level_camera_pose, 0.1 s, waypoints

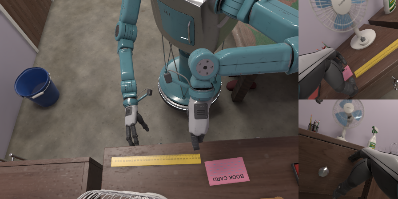R -119 826 282, 36 69 -63, -31 -55 -78, 96, tips 15 -12 123, 21 106 124, 4 107 125. L 66 602 213, -6 100 -1, -4 1 100, 30, tips 16 -15 107, 16 -78 107, 6 -43 74. Camera 930, -9 87 48, 99 11 0
R470706320536569437469445422096t500500500i500500500m500500500 L516651303494600499496501600030t500500500i500500500m500500500

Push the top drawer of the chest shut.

R470705316536568436469444423096i500510496m500507499 L516651303494600499496500600031i501500501m500500499
